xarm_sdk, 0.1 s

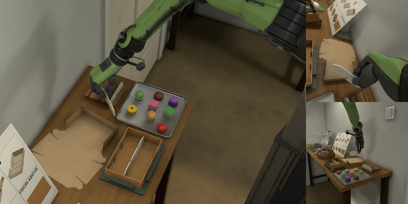R 171 -657 939, -8 -1 -100, 90 -44 -7, 0, tips 15 38 124, 24 52 126, 6 53 125, -10 42 57. Base. Camera 914 72 2074, -54 -39 -75, -65 75 8
arm.set_servo_cartesian([171.3, -656.9, 939.3, -176.0, 2.3, 64.1])
arm.set_gripper_position(0)
arm.move_thumb(15.2, 38.0, 124.3)
arm.move_index(24.0, 51.8, 125.6)
arm.move_middle(6.1, 52.5, 125.1)
arm.move_ring(-10.1, 42.3, 57.3)
base.move(0.0, 0.0, 0.0)

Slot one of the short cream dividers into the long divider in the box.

arm.set_servo_cartesian([186.2, -630.6, 940.0, -176.1, 1.2, 73.6])
arm.move_thumb(16.1, 45.1, 121.7)
arm.move_index(22.0, 46.8, 123.6)
arm.move_middle(6.5, 50.1, 123.6)
arm.move_ring(-10.1, 41.6, 58.1)
base.move(0.1, 0.0, 0.0)
